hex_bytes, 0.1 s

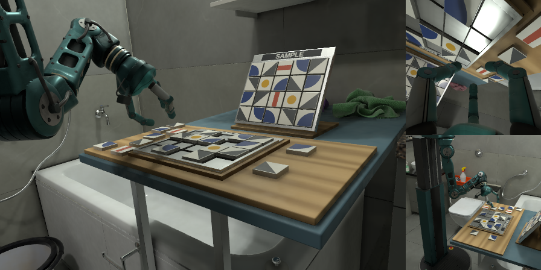R -116 108 710, 37 82 44, -75 -2 66, 53, tips 0 -35 152, 30 17 153, -30 18 152. Base. Camera 211, -2 24 97, 100 8 0

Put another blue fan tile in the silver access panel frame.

7DC83E80C78C7838BEA35800800800800800800800800800800800800
